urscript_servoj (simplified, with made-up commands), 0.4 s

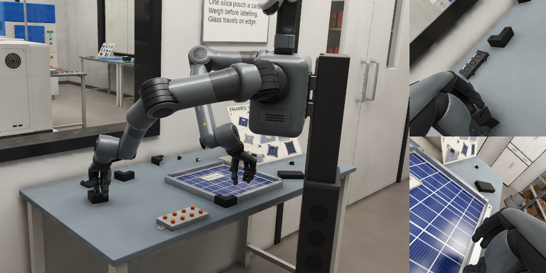R joints 97 15 -123 115 -72 64 45, 176 -82 75, 1 -1 -100, -55 -84 0, 39, tips 17 19 124, 26 75 125, 6 74 125, -13 40 66. L joints 71 50 -104 84 70 -15 21, 638 132 40, 0 0 -100, -72 69 0, 31, tips 17 -22 124, 25 -68 125, 6 -70 125, -13 -40 67. Torso joints 728. Base. Camera -92 1442 620, 26 -94 -24, -96 -27 4
right: servoj([1.6954, 0.2664, -2.1462, 2.0121, -1.2491, 1.1191, 0.7780])
right: rq_move(151)
right: set_thumb([0.017, 0.019, 0.124])
right: set_index([0.026, 0.075, 0.125])
right: set_middle([0.006, 0.074, 0.125])
right: set_ring([-0.013, 0.040, 0.066])
left: servoj([1.2355, 0.8722, -1.8097, 1.4742, 1.2303, -0.2608, 0.3662])
left: rq_move(174)
left: set_thumb([0.017, -0.022, 0.124])
left: set_index([0.025, -0.068, 0.125])
left: set_middle([0.006, -0.070, 0.125])
left: set_ring([-0.013, -0.040, 0.067])
set_torso([0.728])
set_base([0.000, 0.000, 0.0000])

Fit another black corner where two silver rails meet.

right: set_ring([-0.013, 0.040, 0.067])
left: servoj([1.2255, 0.8634, -1.8079, 1.4620, 1.2231, -0.2557, 0.3676])
left: rq_move(213)
left: set_thumb([0.017, -0.029, 0.124])
left: set_index([0.024, -0.059, 0.125])
left: set_middle([0.006, -0.062, 0.125])
set_base([0.000, 0.000, 0.0001])
